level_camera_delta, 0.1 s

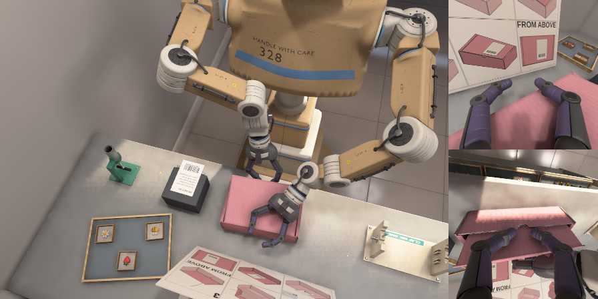R 42 971 421, 10 91 -39, 96 -20 -20, 24, tips 0 -21 146, 0 21 146. L 12 990 251, -67 44 -60, -72 -18 67, 39, tips 0 28 146, 0 -27 147. Base. Camera 1060, -8 87 48, 100 9 0

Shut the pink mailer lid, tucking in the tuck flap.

R498497502499499501499t500500500i500499500 L500503502498501500501t500500500i500502500 B500500500
